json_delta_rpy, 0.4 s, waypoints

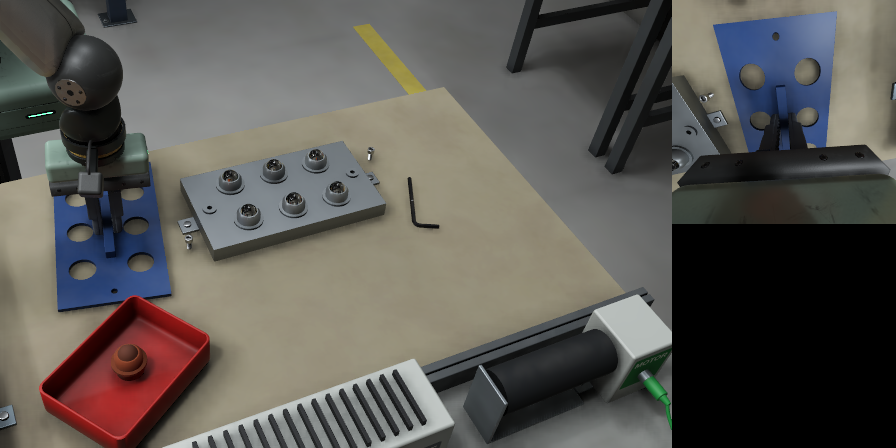R 437 147 21, 0 -1 -100, -17 -98 1, 12. Camera 1154 51 751, -60 36 -71, 42 90 9

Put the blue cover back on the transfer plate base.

{"arm": {"position": {"x": 1.7, "y": 10.7, "z": 53.6}, "rotation": {"roll": 0.2, "pitch": -0.5, "yaw": -2.5}, "grip": 0.00}}
